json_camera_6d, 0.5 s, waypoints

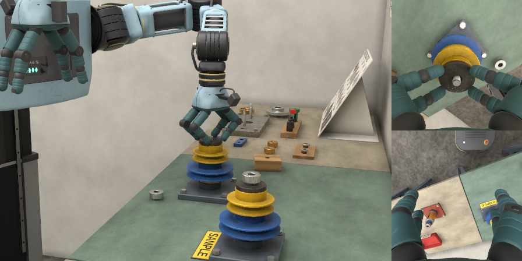R -243 -83 890, -2 97 23, 57 -18 80, 112, tips 19 -66 131, 19 66 131, -19 66 131, -19 -66 131. L 34 28 1271, -1 97 23, -82 12 -56, 32, tips 19 24 111, 19 -24 111, -19 -24 111, -19 24 111. Base. Camera 1302, 1 -97 -23
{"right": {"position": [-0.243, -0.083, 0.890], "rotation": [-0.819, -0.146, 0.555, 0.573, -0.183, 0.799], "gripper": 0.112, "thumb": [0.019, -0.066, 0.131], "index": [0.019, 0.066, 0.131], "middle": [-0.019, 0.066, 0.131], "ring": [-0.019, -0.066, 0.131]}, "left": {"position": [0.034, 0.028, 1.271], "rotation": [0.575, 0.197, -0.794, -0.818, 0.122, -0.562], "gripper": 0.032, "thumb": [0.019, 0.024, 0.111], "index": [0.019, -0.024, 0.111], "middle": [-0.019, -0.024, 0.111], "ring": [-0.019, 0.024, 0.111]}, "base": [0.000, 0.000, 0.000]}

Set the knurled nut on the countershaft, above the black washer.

{"right": {"position": [-0.244, -0.083, 0.890], "rotation": [-0.819, -0.147, 0.555, 0.573, -0.184, 0.798], "gripper": 0.112, "thumb": [0.019, -0.066, 0.131], "index": [0.019, 0.066, 0.131], "middle": [-0.019, 0.066, 0.131], "ring": [-0.019, -0.066, 0.131]}, "left": {"position": [0.016, -0.009, 1.254], "rotation": [0.399, 0.217, -0.891, -0.917, 0.079, -0.392], "gripper": 0.047, "thumb": [0.019, 0.031, 0.116], "index": [0.019, -0.032, 0.116], "middle": [-0.019, -0.031, 0.116], "ring": [-0.019, 0.032, 0.116]}, "base": [0.000, 0.000, 0.000]}
